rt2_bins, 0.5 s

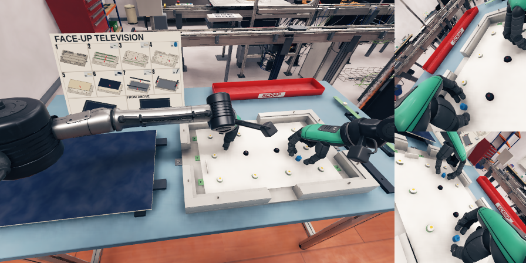R 406 -351 24, 0 0 -100, 86 51 0, 27, tips 15 26 125, 24 68 126, 6 68 125, -10 40 66, -21 39 60. L 483 -150 22, 0 0 -100, -88 48 0, 27, tips 15 -25 125, 24 -67 125, 7 -68 125, -10 -40 66, -21 -39 59. Base. Head -6 40. Camera 132 -9 445, 69 -8 -72, -10 -99 1

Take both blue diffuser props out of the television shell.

0 128 128 127 128 128 128 233 128 134 128 128 120 128 128 122 128 128 128 128 128 128 128 128 128 127 126 128 128 230 128 122 128 128 135 128 128 135 128 128 128 128 128 128 128 128 128 128 128 128
